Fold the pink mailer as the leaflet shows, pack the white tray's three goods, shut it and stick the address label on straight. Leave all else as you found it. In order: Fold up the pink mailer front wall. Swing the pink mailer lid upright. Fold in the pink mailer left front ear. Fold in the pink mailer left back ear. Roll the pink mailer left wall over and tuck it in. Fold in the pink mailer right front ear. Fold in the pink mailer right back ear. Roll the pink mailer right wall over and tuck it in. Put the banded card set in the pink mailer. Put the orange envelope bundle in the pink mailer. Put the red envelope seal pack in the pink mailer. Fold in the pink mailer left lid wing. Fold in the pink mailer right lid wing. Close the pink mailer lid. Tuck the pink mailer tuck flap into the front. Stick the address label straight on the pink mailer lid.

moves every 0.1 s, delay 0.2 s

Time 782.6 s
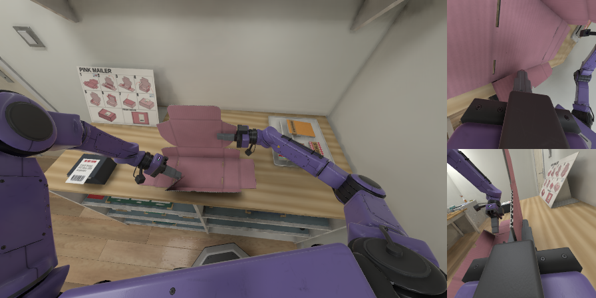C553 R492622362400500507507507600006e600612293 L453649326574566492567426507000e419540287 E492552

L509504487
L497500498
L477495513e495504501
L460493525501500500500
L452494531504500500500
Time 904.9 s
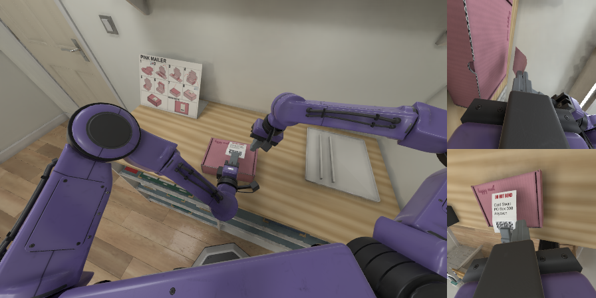C553 R527619341471595513593531481000e612553289 L511625339522515596504401514000e448551294 E492552

R473514535496500501500 L498526501e495531509
R474514534497500501500 L500523501e498526506
R476515531497500501500 L500519501e502519503
R484524521 L501512501500500500500e504510501
R492534511 Le500505501
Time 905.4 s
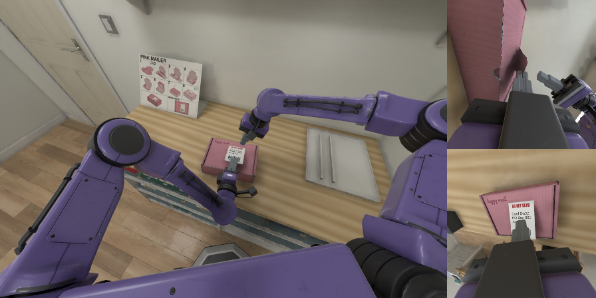C553 R517624353471595508593530479000e599552300 L510636338521515597503401514000e447563297 E492552

R498538503
R500533500
R500525499
R500518499
R500510500
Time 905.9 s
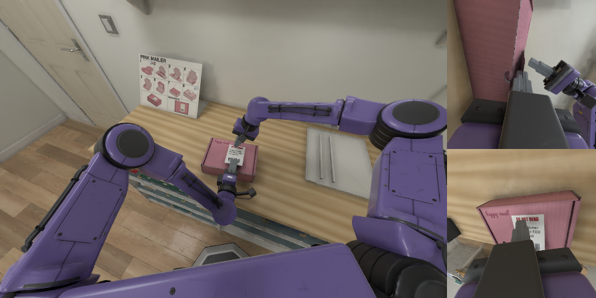C553 R513638359470595506593531479000e592558307 L510639339521515597503401514000e448565298 E492552

hold
hold
L500499499500500500511
L500498499
hold
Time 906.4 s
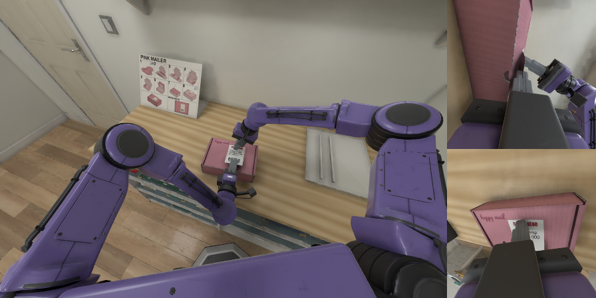C553 R513641360470595507593531479000e592560308 L510639339521515597503401514000e448566298 E492552

L499499498
L497499492e496502501
L496499483e496504501
L494499476e500502500
R500503500 L492497476e502496499
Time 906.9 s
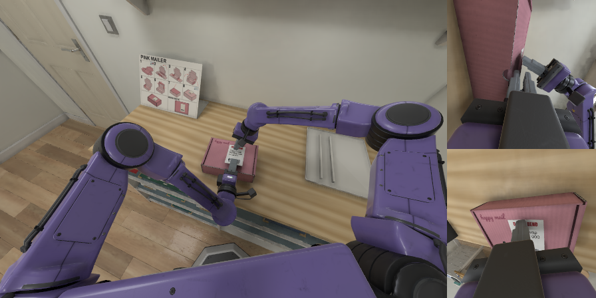C553 R513641360470595507593531479000e592560308 L510638338521514597503401514011e447565298 E492552

R500496500 L480488487
R500489498 L467478500500500500513
R497487487e507495495 L455473511
R494491476e508494494 L451474515500499500518
R494499477 L450477517
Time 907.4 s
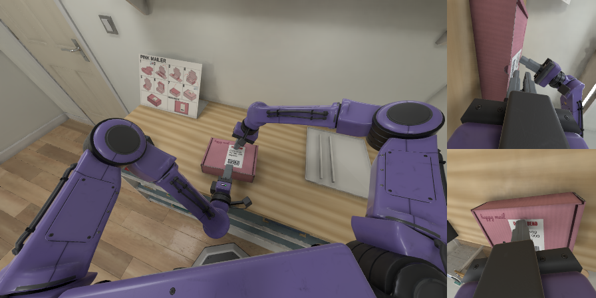C553 R513640359470595507593531479000e591559307 L503634330521515597504401514020e442561297 E492552

R497505488 L454480517
R500512498 L469487513
R500516501 L485494507
R501513500
R501505500
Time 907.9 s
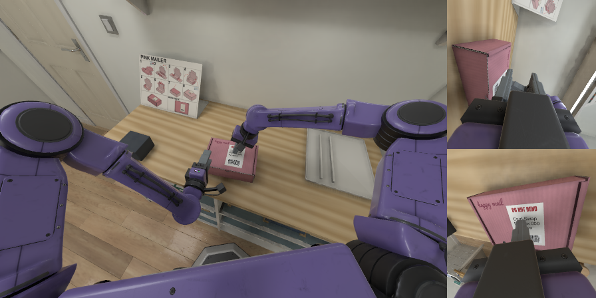C553 R511640352470595507593531479000e594558306 L483624337521515597503401515038e421549292 E492552

R501496499
R501488497
R498486487
R495490476e506493494
R495499477
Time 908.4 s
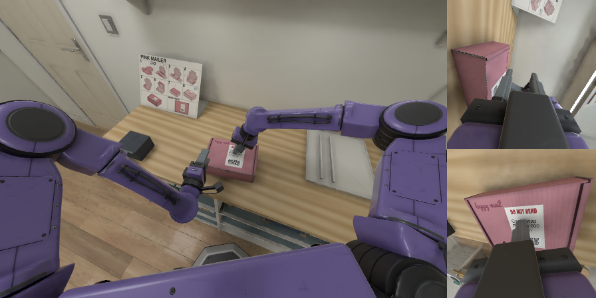C553 R511640352470595507593531479000e594557306 L482624337520515597503401515038e420549292 E492552

R497505488
R499513498
R499518500
R500514500
R500505500
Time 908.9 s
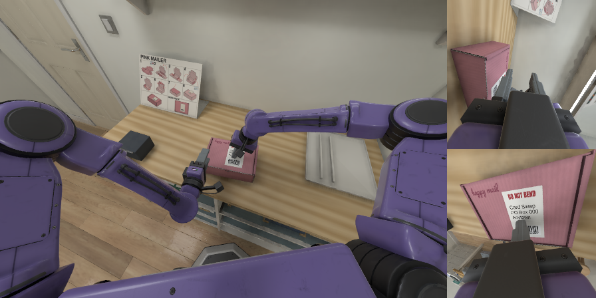C553 R510639346470595507593531479000e595556305 L482624337520515597503401514038e420549292 E492552

R500496500
R500488497
R497486487
R495489476e506492494
R495498477
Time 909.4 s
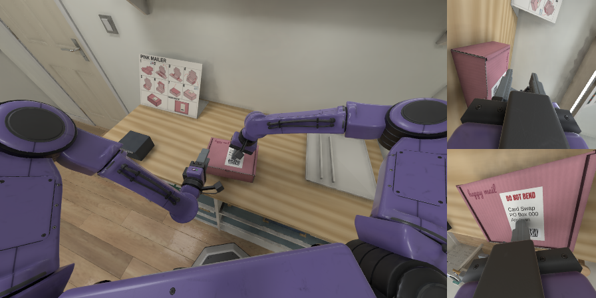C553 R510640345470595507593531479000e594555304 L482624337520515597503401515038e420549292 E492552

R497505488
R499514498
R500518501
R500514500
hold
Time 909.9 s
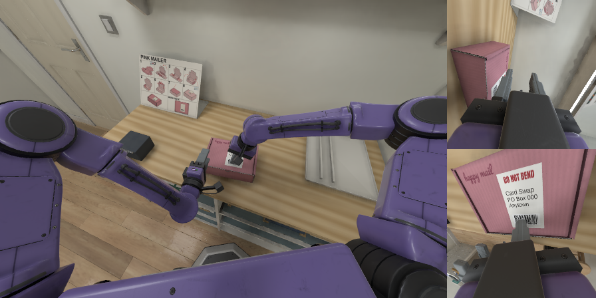C553 R508640339470595507593531479000e595554304 L482624337520515597503401514038e420549292 E492552

hold
hold
hold
hold
R502484500 L500500501500500500509
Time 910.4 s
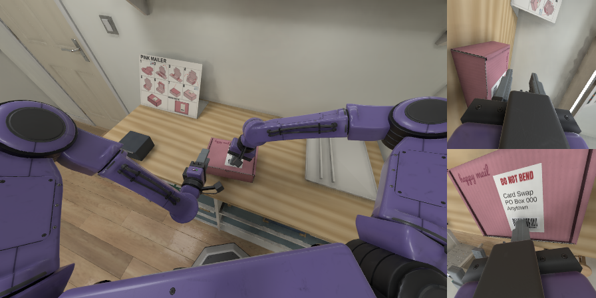C553 R508642339470595508593531479000e595555305 L482624337520515597503401514038e420549292 E492552

R506465500499500500533e511489489 L500500501500500500518
R518451502502500500500e524487479
R533454502504500499540 L500499499500500500510
R544458503505500499533
R545463504504500499500
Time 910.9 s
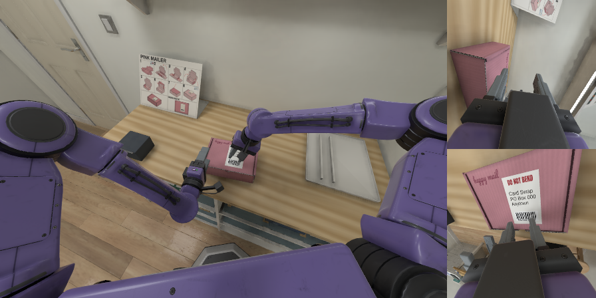C553 R512631339470595509593531480048e599552300 L482624337520515597503401515066e421549292 E492552

R531476504
R515489502501500499500
hold
hold
hold
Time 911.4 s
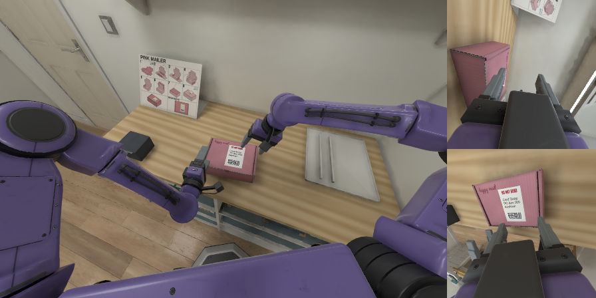C553 R526619341471595513593531481066e611551289 L482624337520515597504401515066e420549292 E492552

hold
hold
hold
L489487502500500500509
L479474505500500500519
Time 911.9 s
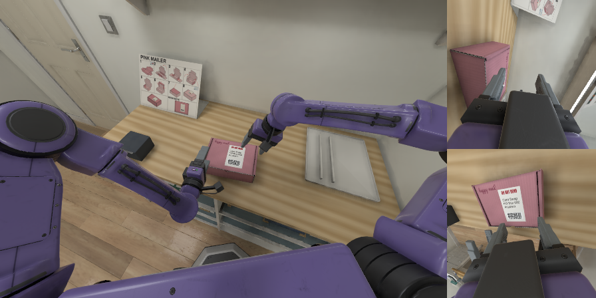C553 R526619341471595513593531481066e611551289 L482624337520515597503401515066e420549292 E492552

L471463507
L471464506
L480475504
hold
hold
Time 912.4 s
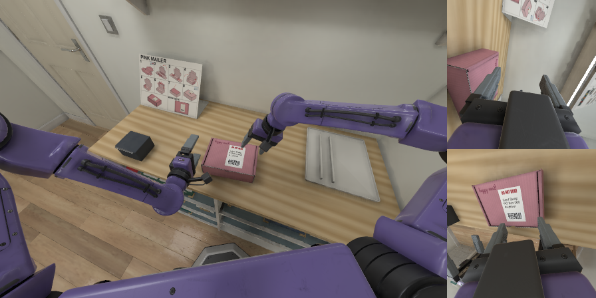C553 R526619341471595513593531481066e612551289 L471611340521515597503401515085e406539281 E492552

hold
hold
hold
hold
hold
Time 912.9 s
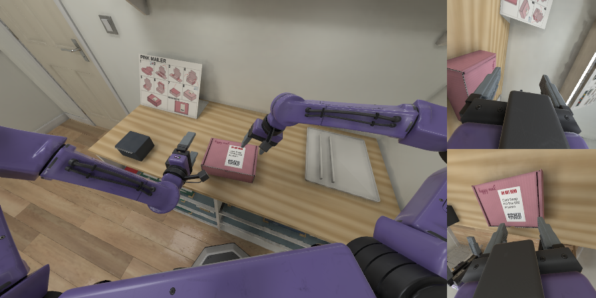C553 R526619341471595513593531481066e611551289 L471610340520515597503401515085e405539280 E492552

hold
hold
hold
hold
hold
hold
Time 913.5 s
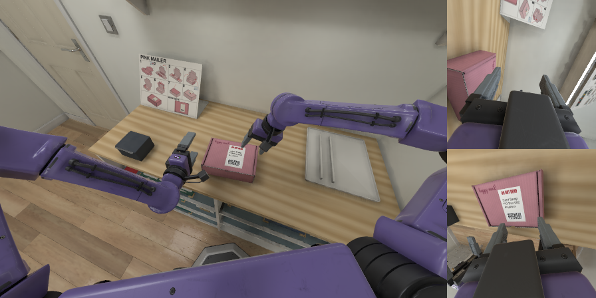C553 R526619341471595513593531481066e611551289 L471610340520515597503401515085e405539280 E492552

hold
hold
hold
hold
hold
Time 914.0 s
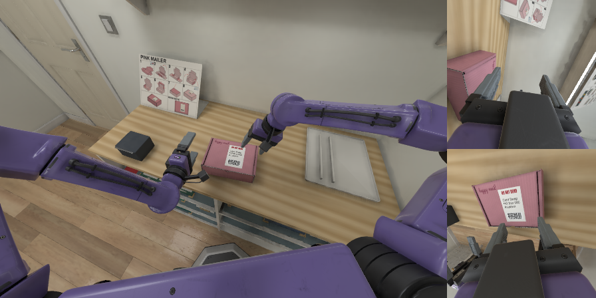C553 R526619341471595513593531481066e611551289 L471610340520515597503401515085e405539280 E492552

done
